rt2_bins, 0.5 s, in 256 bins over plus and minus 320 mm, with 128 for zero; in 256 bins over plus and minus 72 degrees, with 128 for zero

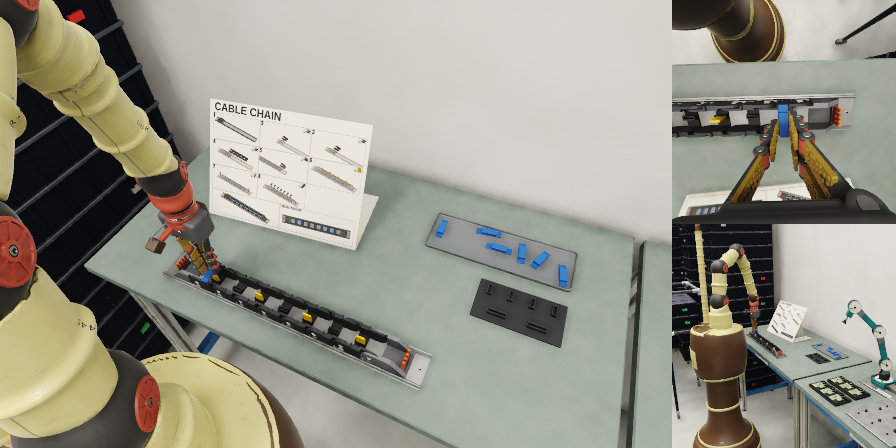R 381 243 70, 1 1 -100, -1 100 1, 15. Base. Camera 37 -313 824, 56 35 -75, 45 -89 -8

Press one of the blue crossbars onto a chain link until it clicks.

0 128 128 124 128 128 128 240 128 128 128
